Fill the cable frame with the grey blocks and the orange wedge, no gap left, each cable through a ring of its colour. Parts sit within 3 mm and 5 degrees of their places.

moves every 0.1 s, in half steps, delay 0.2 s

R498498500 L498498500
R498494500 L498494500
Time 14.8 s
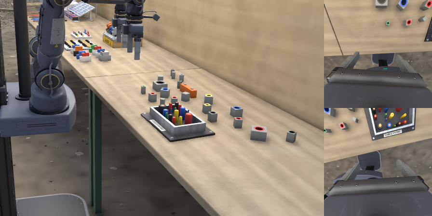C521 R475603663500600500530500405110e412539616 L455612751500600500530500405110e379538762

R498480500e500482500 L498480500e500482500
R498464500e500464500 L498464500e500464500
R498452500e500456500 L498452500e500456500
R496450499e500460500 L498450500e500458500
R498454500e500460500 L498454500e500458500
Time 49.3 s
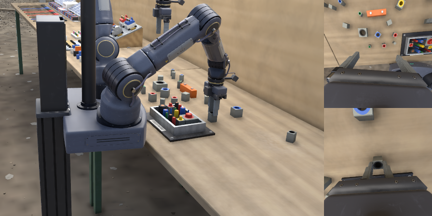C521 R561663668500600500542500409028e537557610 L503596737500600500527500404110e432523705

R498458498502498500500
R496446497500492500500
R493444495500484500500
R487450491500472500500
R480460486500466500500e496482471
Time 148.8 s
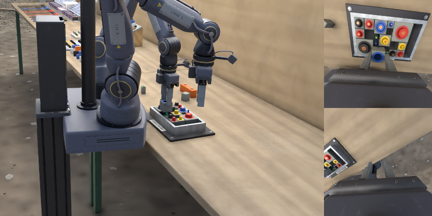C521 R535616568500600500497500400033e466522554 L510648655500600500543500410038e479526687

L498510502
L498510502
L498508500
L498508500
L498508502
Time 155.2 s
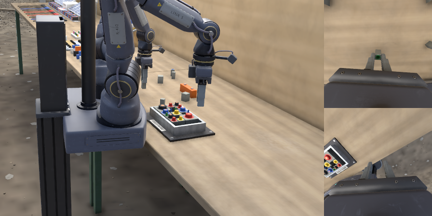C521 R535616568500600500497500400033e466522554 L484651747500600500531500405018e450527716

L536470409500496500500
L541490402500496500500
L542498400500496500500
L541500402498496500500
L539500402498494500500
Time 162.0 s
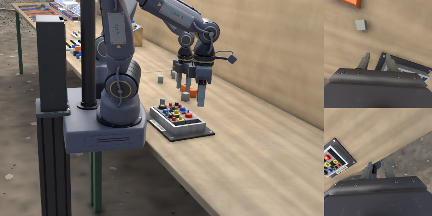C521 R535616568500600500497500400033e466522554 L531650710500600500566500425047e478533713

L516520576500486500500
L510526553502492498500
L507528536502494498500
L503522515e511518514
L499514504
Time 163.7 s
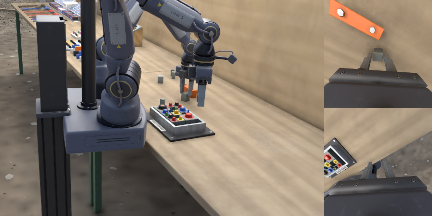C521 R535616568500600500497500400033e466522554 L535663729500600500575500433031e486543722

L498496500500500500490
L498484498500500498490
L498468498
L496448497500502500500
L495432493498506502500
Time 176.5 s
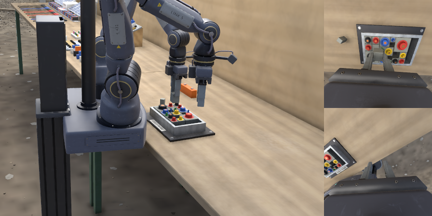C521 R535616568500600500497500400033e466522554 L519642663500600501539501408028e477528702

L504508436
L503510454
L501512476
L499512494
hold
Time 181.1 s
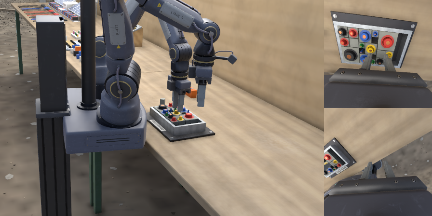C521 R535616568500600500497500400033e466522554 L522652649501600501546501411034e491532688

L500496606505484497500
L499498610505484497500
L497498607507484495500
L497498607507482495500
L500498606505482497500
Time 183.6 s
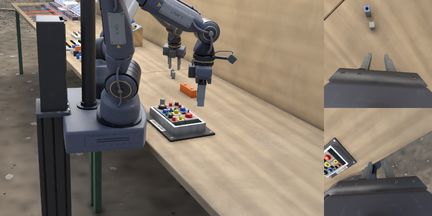C521 R535616568500600500497500400033e466522554 L522649798506596528596503472037e474549736

L498502606507484495500e512568543
L501508592507486497500
L499516577505490497500
L500522555502494498500
L497524536502498498500
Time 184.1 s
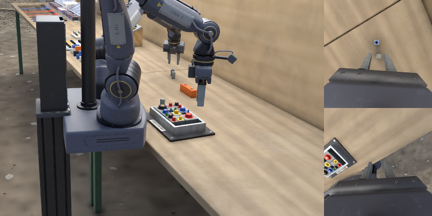C521 R535616568500600500497500400033e466522554 L522651825504594533599501486037e477568748

L499520516
L499512504
hold
hold
hold
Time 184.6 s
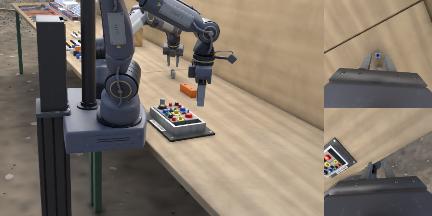C521 R535616568500600500497500400033e466522554 L521657832504594534599500488037e479575750

L498498498
hold
L501498496
hold
L499496496
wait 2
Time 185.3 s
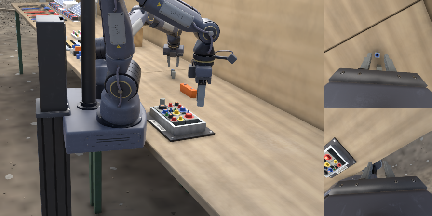C521 R535616568500600500497500400033e466522554 L522657832504594534599500488037e479575750

L498520500
L496538499500500500476
L496530499
L498508498
hold
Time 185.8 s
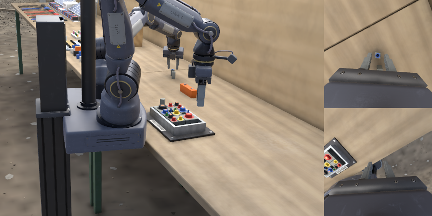C521 R535616568500600500497500400033e466522554 L521661832504594534599500488037e479577751

L498498498
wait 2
L498498498500500500490
hold
L498494498
L498482498
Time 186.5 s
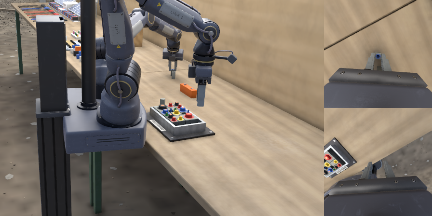C521 R535616568500600500497500400033e466522554 L521663832504594534599500488019e479578751

L498462498
L499440494500502500500
L499422485500506500500
L497426455500512500500
L496434424500516500500
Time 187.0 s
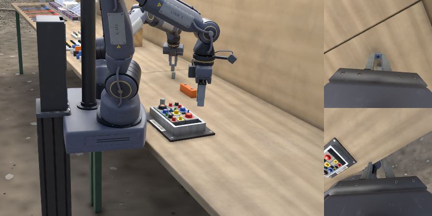C521 R535616568500600500497500400033e466522554 L521653831505594534599500486018e478573750

L497458402500518500500
L495482391500518500500
L493496389498518502500
L493498387498520502500
L493500387498520500500
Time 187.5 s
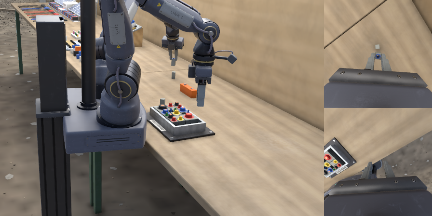C521 R535616568500600500497500400033e466522554 L521642808510594534596500471018e471550738

L495500389500518500500
L495500387500518502500
L496500385498518502500
L494500385498518500500e472468464
L493498387500518500500
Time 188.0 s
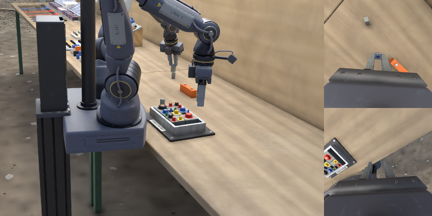C521 R535616568500600500497500400033e466522554 L520642775516594530588500453018e464533723

L495498391500518500500
L495500387498520500500
L493500389498520502500
L493498387500518500500
L495498387500518500500
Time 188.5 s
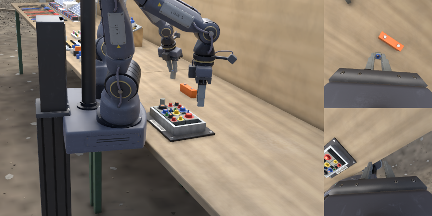C521 R535616568500600500497500400033e466522554 L519642747521594527579500439018e459528715

L495500389500518500500
L495500389498518500500
L493500389498518500500
L493500387500520502500
L495500389500520502500
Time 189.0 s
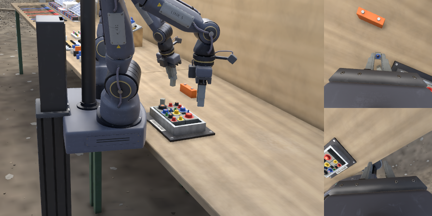C521 R535616568500600500497500400033e466522554 L518642716525594523568500426018e456524708

L495500389498518500500
L493500387498518500500
L493500389498520500500
L495500389500518500500
L495502399500516500500
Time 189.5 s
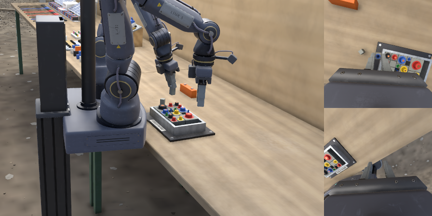C521 R535616568500600500497500400033e466522554 L517642682529594518552500414018e463523700

L494504413498514500500e539504467
L495508432
L497510453
L497512473
L498512491
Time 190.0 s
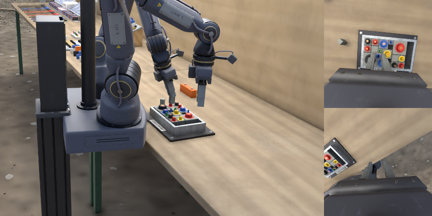C521 R535616568500600500497500400033e466522554 L516643662531594515543500410018e472523691

L498508500
hold
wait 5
L497500504
hold
hold
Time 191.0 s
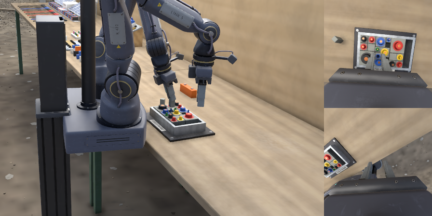C521 R535616568500600500497500400033e466522554 L516645660531594515543500410018e476524688

hold
L498500502
L498502502
L498504502
L498506502
L496508501
L496510501500502500500
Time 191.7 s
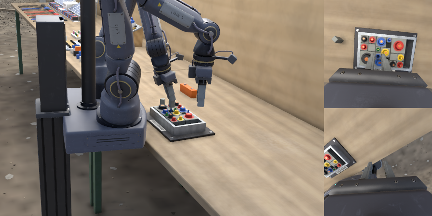C521 R535616568500600500497500400033e466522554 L516646660531594515543500410018e476524687

L498510502
L498510500
L498510502
L498508502
L498508502
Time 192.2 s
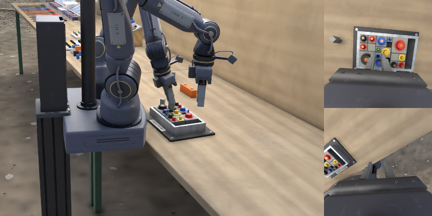C521 R535616568500600500497500400033e466522554 L516649660531594514543500410018e480526685

L498510502
L498510502
L498510502
L498510502
L498510502
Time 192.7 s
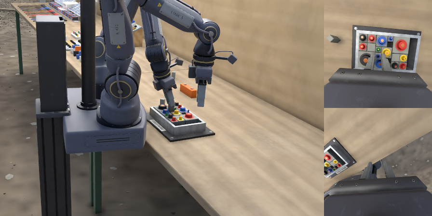C521 R535616568500600500497500400033e466522554 L516652660531594514543500409018e482527683

L498508502500500500510
L498504502500500500505
L498502502
hold
hold
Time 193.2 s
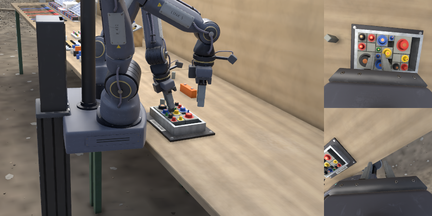C521 R535616568500600500497500400033e466522554 L516654660531594514542500409019e484528682

hold
hold
hold
hold
L497490504500502500500
L496480509500506502514
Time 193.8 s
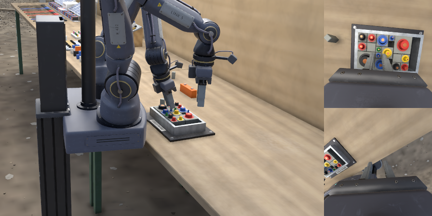C521 R535616568500600500497500400033e466522554 L516654660531594514542500409023e484528681

L493480525501512506500
L490484541500520510500
L489488555500526512500
L487492565499530514500
L485496568499532516500
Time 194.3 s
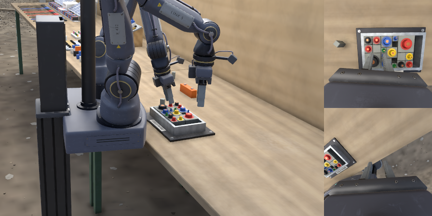C521 R535616568500600500497500400033e466522554 L514650667527596511532502405034e478526690

L484498572499532516500
L486498571499532516500
L486500571499534516500
L484504570499534516500
L485510568499534514500
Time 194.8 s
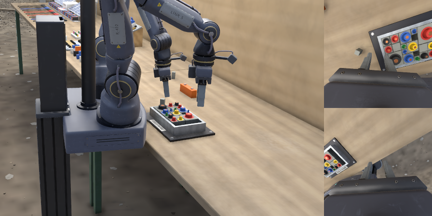C521 R535616568500600500497500400033e466522554 L510649688513599502499503400037e465527710

L486516560502530513500
L488520551502526513500
L491522537500518510500
L495524524501512506500
L496520511
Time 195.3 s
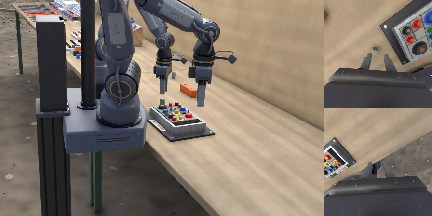C521 R535616568500600500497500400033e466522554 L507653702502600500476500403037e464530717

L497512504500502500500
L498506500
hold
hold
hold
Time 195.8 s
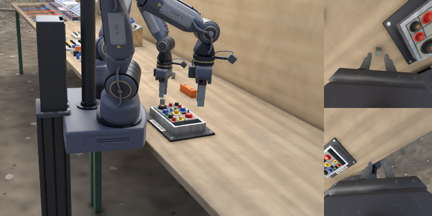C521 R535616568500600500497500400033e466522554 L507658704500600500472500404037e468533720

hold
L498518500
L498534498500502500476
L498526498
L498510500
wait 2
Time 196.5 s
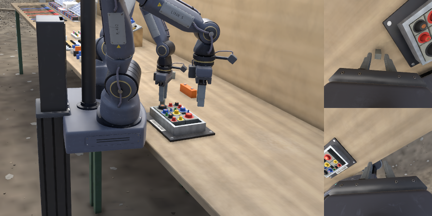C521 R535616568500600500497500400033e466522554 L507663704500600500471500404037e474535721

hold
L500498500500500498491
hold
L498490500500500500491
L498476500
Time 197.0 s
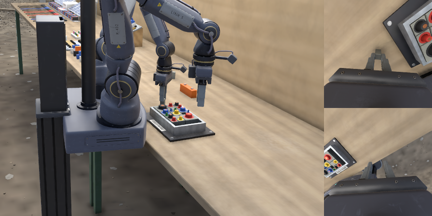C521 R535616568500600500497500400033e466522554 L507663704500600500471500404018e474535721

L498456498500498500500
L499436496500492500500
L506428481500484500500
L517430456500472500500
L527448434500466500500
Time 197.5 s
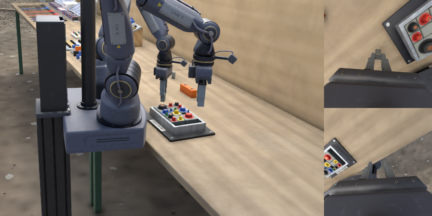C521 R535616568500600500497500400033e466522554 L507652703500600500475500403018e462529717

L534470419500464500500
L538488412500464500500
L538496410498464500500
L538500410498464500500e565512472
L538500412498464500500
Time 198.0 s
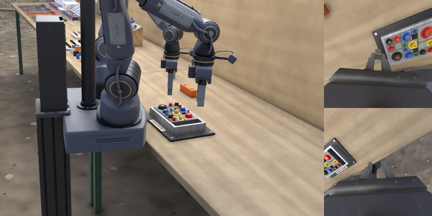C521 R535616568500600500497500400033e466522554 L515642686500600501504501400018e467528711

L537500415500464500500
L531502425500468500500
L526506438498476498500
L519510453498484498500
L510512469
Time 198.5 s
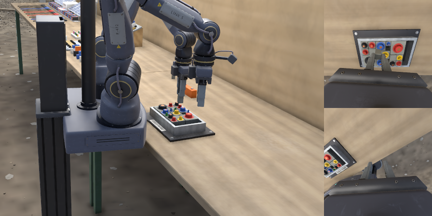C521 R535616568500600500497500400033e466522554 L526643661499600501538501407018e485531698

L505512487500496500500
L500510498
hold
hold
hold
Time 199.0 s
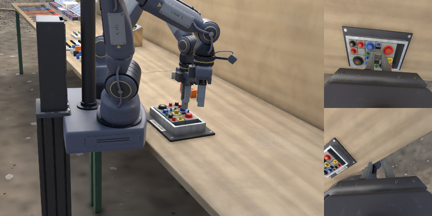C521 R535616568500600500497500400033e466522554 L529646655500600500543501410018e489533695

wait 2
L498500502
L496504501
L496508501498502500500
L498508500
L498510500
L498510502
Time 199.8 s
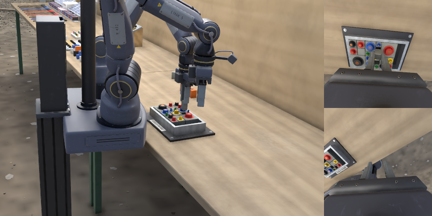C521 R535616568500600500497500400033e466522554 L529647655500600500543500410018e490533695

L498510502
L498508500
L498508500
L498508502
L498510502
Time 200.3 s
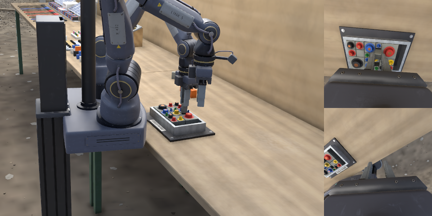C521 R535616568500600500497500400033e466522554 L529650655500600499542500409018e491534694

L498510500
L498510500
L498508502
L498508502
L498508500
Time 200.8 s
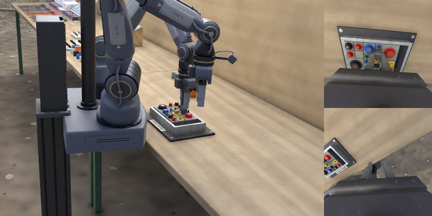C521 R535616568500600500497500400033e466522554 L529653655500600500543500410018e493535693

L498508500500500500510
L498504500500500500506
L498502502
hold
hold
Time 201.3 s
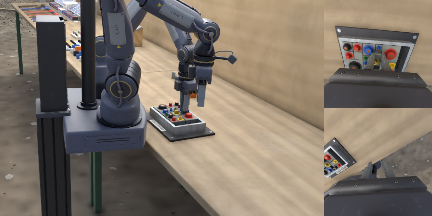C521 R535616568500600500497500400033e466522554 L529655655500600500543500410018e495536693

hold
hold
hold
L498488508500498500500
L499478518502496498513
L496476540502492498500
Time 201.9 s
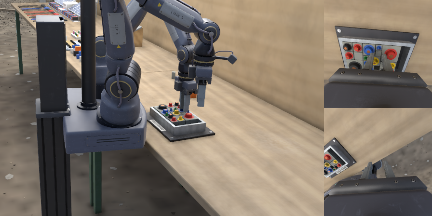C521 R535616568500600500497500400033e466522554 L529655655500600500543500410024e494536693

L496480564500488498500
L495486591500482498500
L494492603502480498500e461494552
L495496607502482498500
L495498609502482498500
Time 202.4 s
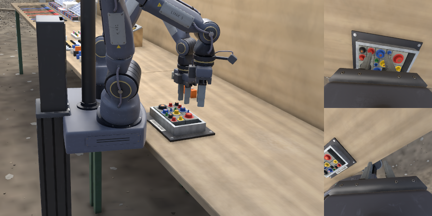C521 R535616568500600500497500400033e466522554 L528650669501600501551500414037e487532700

L495498609504480499500
L495498607504480499500
L496498607502480498500
L496498607502480498500
L495498609502480498500
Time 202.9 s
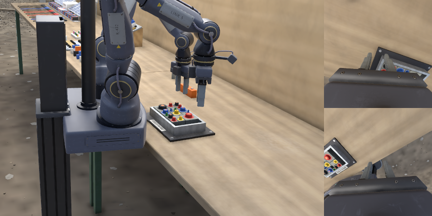C521 R535616568500600500497500400033e466522554 L527650699502600503566501425037e477532712

L494500607504482499500
L495500609505482497500
L496498605503480496500
L494498605502480498500
L494498607502480498500
